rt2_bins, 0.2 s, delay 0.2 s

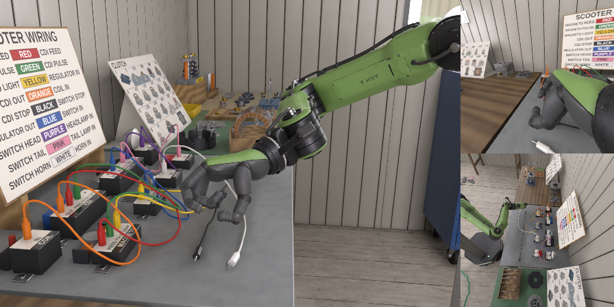R 506 -416 82, 68 11 -73, 44 -86 27, 12, tips 17 27 106, 18 65 107, 6 43 74, -10 40 66. Base. Camera 969 -42 358, -78 -56 -28, -58 81 0

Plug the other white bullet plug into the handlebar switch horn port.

0 117 132 118 135 137 113 226 128 128 128 128 130 128 128 128 129 128 128 128 128 128 128
